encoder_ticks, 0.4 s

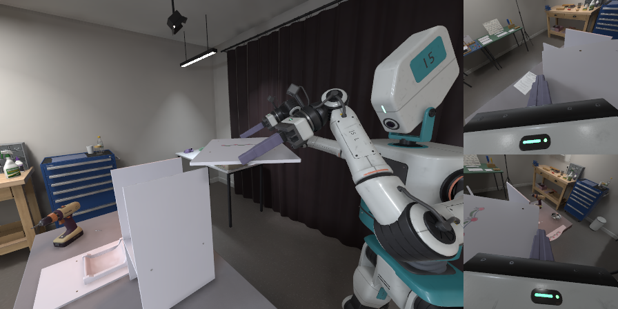R joints 101 49 -59 105 55 -92 -132, 609 -274 583, 86 -8 -50, -7 -100 3, 0. L joints 88 23 -42 100 35 -106 -136, 620 160 580, 86 3 -50, 2 -100 -3, 0. Torso joints 401. Base. Camera 635 652 703, 3 -98 -22, -100 -3 -3
3194,2602,1374,3237,2676,1004,545,0,3053,2310,1567,3188,2447,837,497,0,401,0,0,2048

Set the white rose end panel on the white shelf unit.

3192,2591,1383,3246,2698,1025,549,0,3046,2302,1577,3201,2465,862,501,0,401,-106,13,1887
